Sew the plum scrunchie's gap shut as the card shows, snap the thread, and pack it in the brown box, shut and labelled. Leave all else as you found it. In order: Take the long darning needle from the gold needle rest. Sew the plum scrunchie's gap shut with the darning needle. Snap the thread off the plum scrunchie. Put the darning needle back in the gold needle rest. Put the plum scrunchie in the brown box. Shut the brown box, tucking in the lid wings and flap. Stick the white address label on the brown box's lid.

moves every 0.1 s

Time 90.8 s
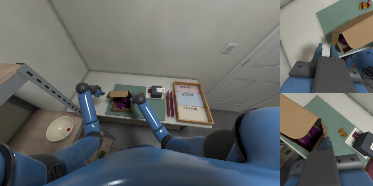C555 R486683363473576559574477563002e545655262 L421669363512587549577523440028e437651265 E493555

L512514482503501498500
L510516488503501497500
L507518498503501497500
L504519507504501497500
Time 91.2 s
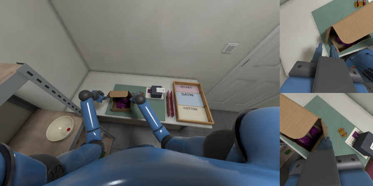C555 R486683363473576559574477563002e544655262 L425676358516584552577523440028e440654256 E493555

L503517510504501497500
L503514509503501498500
L502509506502501499500
L501505504501500499497
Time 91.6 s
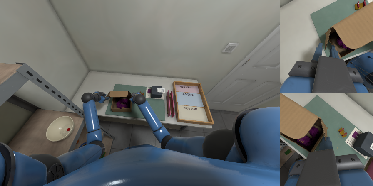C555 R486683363473576559574477563002e545655262 L427682362520581556577523440028e440654255 E493555

hold
hold
L500500500500500500497
hold
